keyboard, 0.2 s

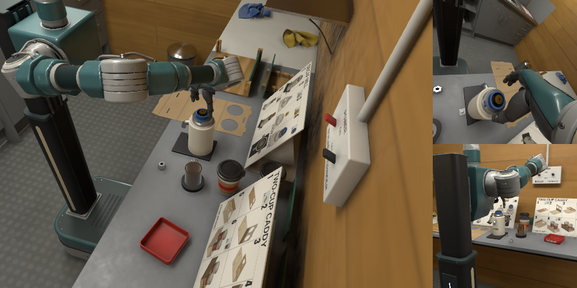R 9 694 847, -1 100 0, -55 -1 84, 80, tips 15 -1 125, 24 94 125, 6 95 125, -10 40 66, -21 39 60. Base. Camera 912, 6 72 69, 100 -8 0

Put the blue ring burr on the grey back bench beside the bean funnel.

> d1 f5 x3 thumb 0 3 0 index 0 -3 0 middle 0 -4 0
